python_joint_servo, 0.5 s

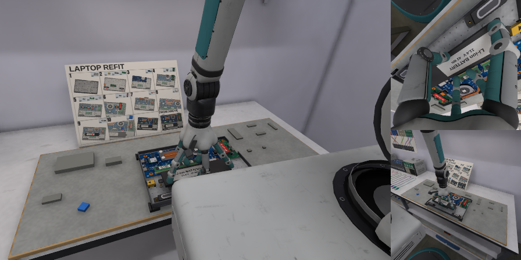R joints -10 40 122 0 18 5, 473 78 66, 0 0 -100, 100 9 0, 49, tips 0 -33 146, 89 -29 145, 18 27 146, -18 27 146, -100 -33 140. Torso joints 778. Base. Camera -2 248 501, 81 -27 -52, -29 -96 5
arm.servo_j([-0.183, 0.698, 2.129, 0.008, 0.316, 0.088])
arm.gripper.move(0.049)
arm.move_thumb(0.000, -0.033, 0.146)
arm.move_index(0.089, -0.029, 0.145)
arm.move_middle(0.018, 0.027, 0.146)
arm.move_ring(-0.018, 0.027, 0.146)
arm.move_little(-0.100, -0.033, 0.140)
torso.move(0.778)
base.move(0.000, 0.000, 0.000)

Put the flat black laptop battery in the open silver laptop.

arm.servo_j([-0.185, 0.729, 2.124, -0.003, 0.284, 0.109])
arm.gripper.move(0.035)
arm.move_thumb(0.000, -0.023, 0.142)
arm.move_middle(0.014, 0.020, 0.143)
arm.move_ring(-0.016, 0.021, 0.143)
